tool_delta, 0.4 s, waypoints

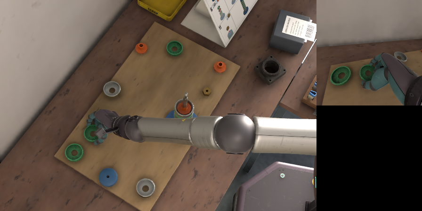R -200 1473 577, -45 87 -21, -42 0 91, 34, tips 16 14 124, 15 82 126, 7 43 71, -10 40 63, -21 40 57. Camera 1500, 1 91 42, 100 -1 0

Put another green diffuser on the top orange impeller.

R502500496500500500485t500511499i500489499m500500496r500500496l500500497
